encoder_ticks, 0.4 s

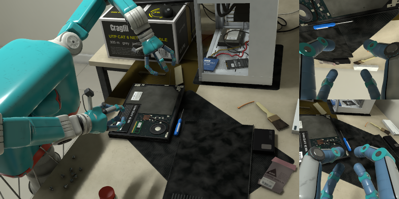R joints 126 52 -117 137 162 33 71, 388 28 216, 37 85 -37, 73 -51 -45, 26, tips 0 -19 123, 20 0 123, 0 20 123, -20 0 123. L joints 40 108 -25 133 93 -57 -3, 418 358 184, 47 -16 -87, -50 76 -41, 60, tips 0 37 123, 36 0 123, 0 -36 123, -37 0 123. Torso joints 276. Camera 906 -751 936, -37 72 -59, 92 36 -14
3477,2636,718,3612,3893,2423,2857,26,0,-19,123,20,0,123,0,20,123,-20,0,123,2502,3282,1761,3567,3110,1405,2017,60,0,37,123,36,0,123,0,-36,123,-37,0,123,276

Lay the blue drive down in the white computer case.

done
